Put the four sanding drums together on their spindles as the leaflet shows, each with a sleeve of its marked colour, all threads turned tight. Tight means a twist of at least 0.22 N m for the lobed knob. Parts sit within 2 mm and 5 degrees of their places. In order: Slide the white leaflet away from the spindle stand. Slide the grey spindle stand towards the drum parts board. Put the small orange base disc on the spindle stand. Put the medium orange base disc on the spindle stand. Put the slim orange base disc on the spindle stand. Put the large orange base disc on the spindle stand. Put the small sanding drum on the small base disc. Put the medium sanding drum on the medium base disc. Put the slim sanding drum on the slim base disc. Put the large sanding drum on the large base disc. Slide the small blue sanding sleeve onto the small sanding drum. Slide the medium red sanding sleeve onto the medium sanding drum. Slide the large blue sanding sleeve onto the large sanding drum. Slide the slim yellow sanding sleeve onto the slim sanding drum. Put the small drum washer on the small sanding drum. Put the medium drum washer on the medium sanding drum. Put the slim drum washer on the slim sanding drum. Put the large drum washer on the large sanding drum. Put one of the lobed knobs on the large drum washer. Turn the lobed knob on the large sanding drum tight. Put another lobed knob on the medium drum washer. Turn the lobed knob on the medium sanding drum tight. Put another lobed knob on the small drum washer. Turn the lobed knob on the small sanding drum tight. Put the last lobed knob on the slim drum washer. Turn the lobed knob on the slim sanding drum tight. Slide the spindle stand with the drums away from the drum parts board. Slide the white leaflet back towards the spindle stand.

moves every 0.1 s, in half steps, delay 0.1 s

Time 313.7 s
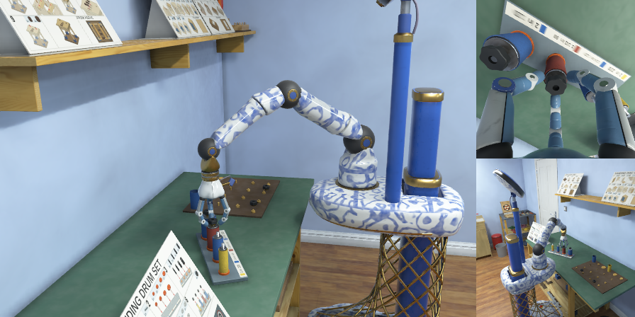C516 R477665621502600501531500405041t500472647i524514647m475514646e542561648

R500498500500382500500
R500500500500386500500t500503500i497499500m502499500
R500500502500406500500t500505500i496498500m504498500
R500500502500434500500t500505500i496498500
R502500500500464500500t500505500i496497500m504498500
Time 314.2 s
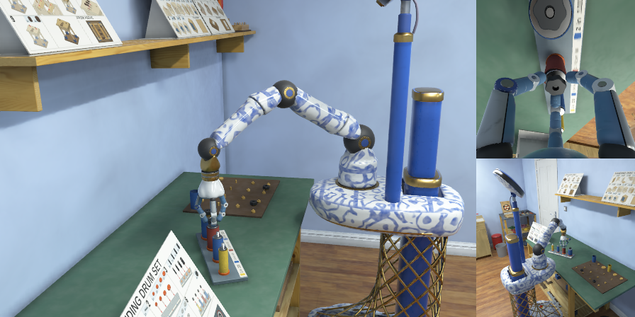C516 R477664621501600501596499473035t500475647i522513647m478513646e539562654

R500500500500492500500t500505500i496497500m504498500
R500500500498524500500i496498500m504498500
R500500500498550500500t500503498i496498498m504498498
R502500500500582500500t500509495i489494494m510493494
R502500500500606500500t500514493i483491490m516489490
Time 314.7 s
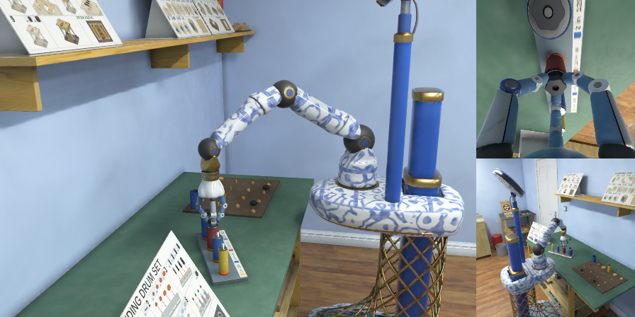C516 R476665621501600500594499465027t500479647i518510647m481512647e539562654

R500498500500616500500t500515493i481490489m518488490
R500498500500618500500t500520490i476487485m523486486
R500498500500618500500t500521489i474486483m525484484e512498466
R500498500500618500500
R500498500500618500500m524484484
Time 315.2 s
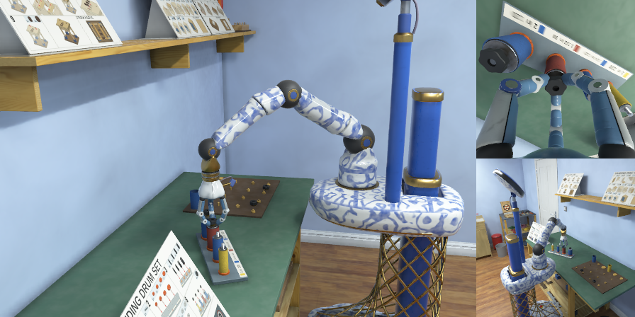C516 R477665621501600500507500400023t500481646i517509645m483511645e542561647

R500498500500618500500i475487484m523484485
R500498500500618500500
R500498500500618500500
R499498502500618500500t500519490i476487485
R499498502500618500500e512506466
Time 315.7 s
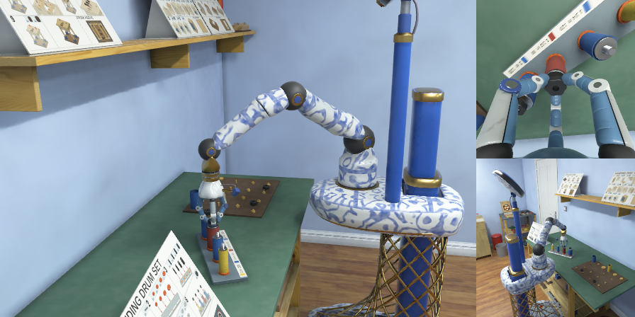C516 R477665621501600500415501448023t500481646i517509645m483511645e545561640

R500498502500618500500
R500498502500618500500
R500498502500618500500
R500498502500618500500m522485486
R500498502500618500500
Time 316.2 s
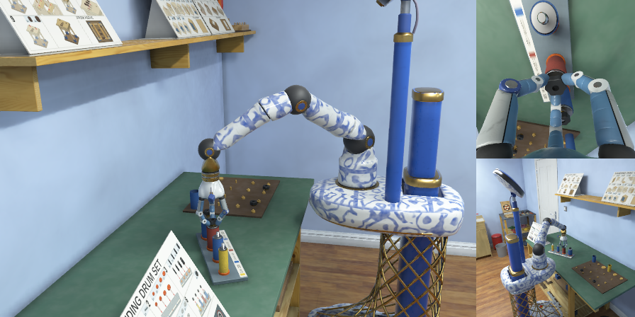C516 R476665621501600500414501552023t500481646i517509645m483511645e547563632

R500498502502618500500
R500498502502618500500
R500498502500618502500e513516468
R500498502500618502500
R502498501500614500500
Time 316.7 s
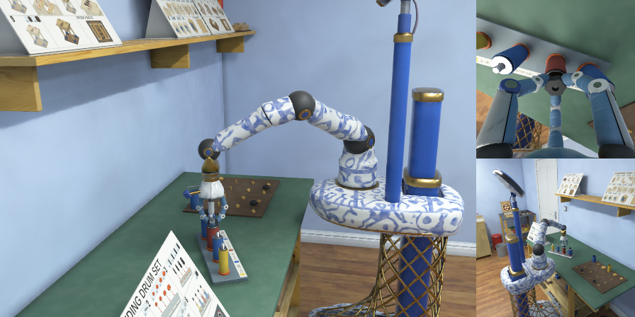C516 R476665621501600500496500600023t500481646i517509645m483510645e550567625

R502498501500592500500
R502498501502568500500
R502498501502538500500
Ri476488486m522484486
hold
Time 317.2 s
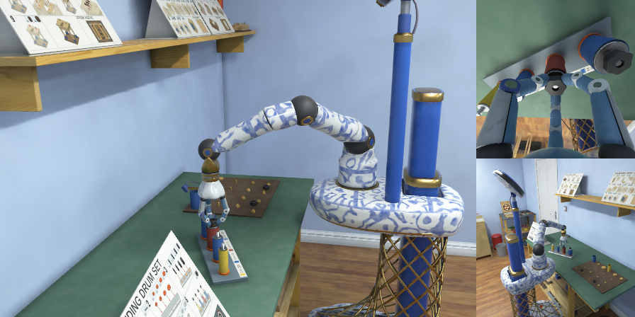C516 R476665621500600501565499576023t500481646i517509645m483510645e551570620

hold
Rt500510496i488494494m512492494
Rt500501500i500499500m501500500
R502498500500498500500t500499500i501500500m500501500
Rt500499500i501501500m499501500
R500500500500498500500t500499499i501501499m499501499
R500500502500494500500t500498499i502501499m498501499
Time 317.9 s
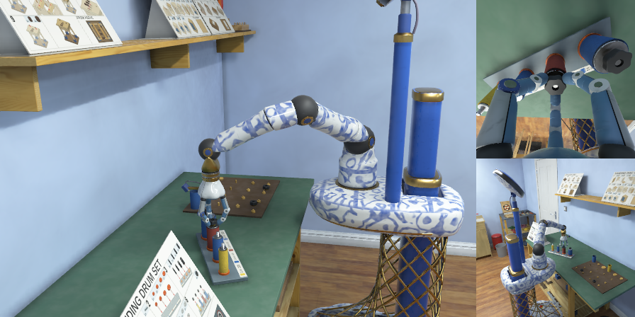C516 R476665621500600501564499576027t500478646i519510646m481511646e552570620

R500500502500476500500t500494500i505503500m496503500
R500498500500452500500i505503501
R500498500500420500500i504503501m497502501
R500500500500396500500m498501501e494486518
R500500500500384500500
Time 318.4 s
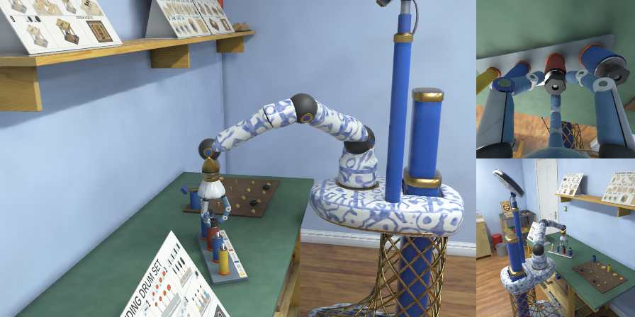C516 R476665621500600501534499594039t500472646i524513646m477514646e551568622

R500500500500382500500
R500498502500382500500
R500498502500382498500
R500498500500382498500
R500498500500382500500e491492523
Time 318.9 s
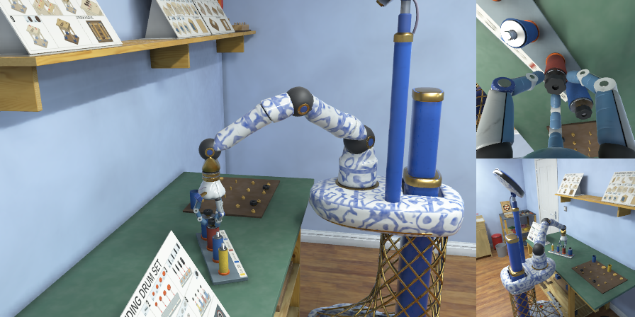C516 R477665621500600501433500574040t500472646i524514646m476514646e548564629

R500500500500382500500
R500500498500382500500
R498498500500382500500
R500498502500382500500
R502500500500384498500
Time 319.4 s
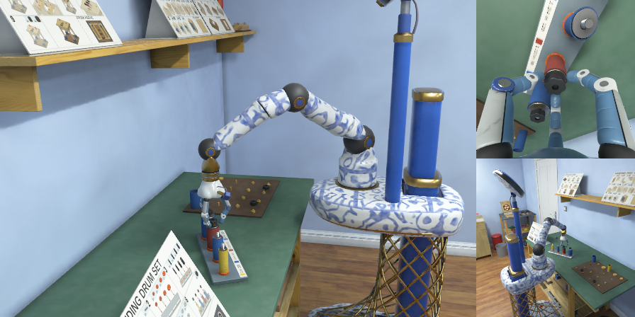C516 R476665621500600501403501474040t500472646i524514646m476514646e546562636

R500500500500384498500
R500500500500382500500
R500498500500382500500e491498523
R500498500500382500500
R500500500500382500500
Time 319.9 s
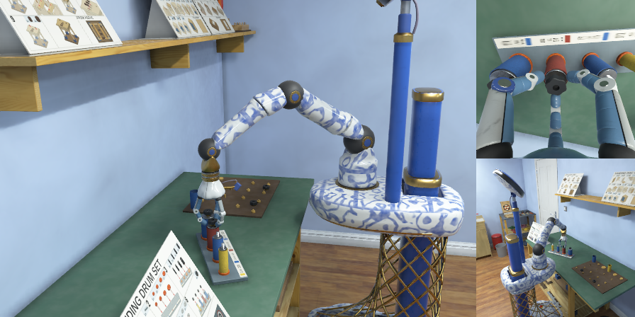C516 R477665621501600501478501403040t500472646i524514646m476514646e543561644

R500500500500382500500
R500500500500382500500
R500500500500382500500
R500500502500388500500t500502500i498499500m502499500
R500500502500408500500t500504500i496498500m504498500
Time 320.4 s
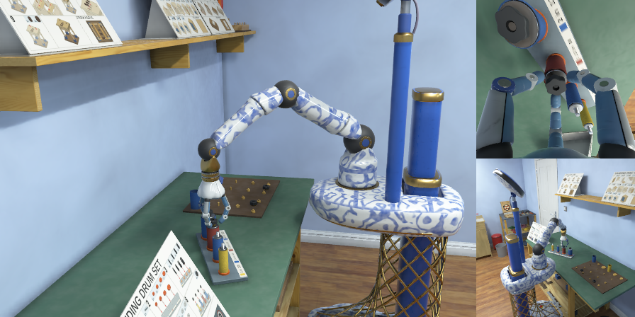C516 R476665621501600501576500435040t500472646i524514646m476514646e540562652

R500500500500432500500t500504500
R500498500500464500500t500504500i496498500m504498500e499500502
R500498500500492500500t500504500i496498500m504497500
R502498500500524500500t500504500i496498500m504497500
R500500500500550500500t500501500i497498499m503498499
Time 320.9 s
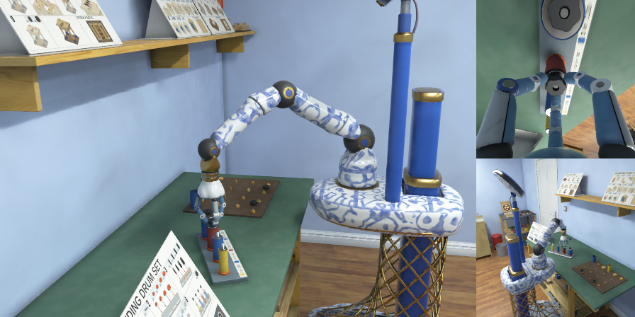C516 R476665621501600501598499482031t500477646i520512646m480512647e539562655

R500500500500582500500t500507496i490494494m511493494
R500500500500606500500t500514493i482490489m519488488
R500500500500616500500t500517491i477488486m522486485
R500498500500618500500t500519490i475487484m524484483
R500498500500618500500t500519490i474487484m525484483
